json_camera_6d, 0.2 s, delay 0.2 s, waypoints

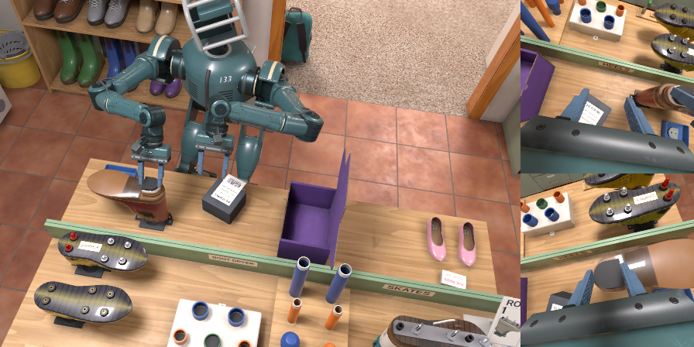R -343 25 1451, -11 92 37, -99 -14 4, 48. L -149 -6 1442, -13 92 38, -99 -16 4, 63. Base. Camera 1456, 5 -58 -81
{"right": {"position": [-0.343, 0.025, 1.451], "rotation": [-0.093, 0.358, -0.929, -0.989, -0.141, 0.045], "gripper": 0.048}, "left": {"position": [-0.149, -0.006, 1.442], "rotation": [-0.101, 0.370, -0.924, -0.986, -0.159, 0.045], "gripper": 0.063}, "base": [0.000, 0.000, 0.000]}

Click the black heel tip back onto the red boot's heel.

{"right": {"position": [-0.345, 0.040, 1.473], "rotation": [-0.100, 0.397, -0.913, -0.989, -0.139, 0.048], "gripper": 0.037}, "left": {"position": [-0.150, -0.005, 1.442], "rotation": [-0.102, 0.371, -0.923, -0.986, -0.159, 0.045], "gripper": 0.063}, "base": [0.000, 0.000, 0.000]}
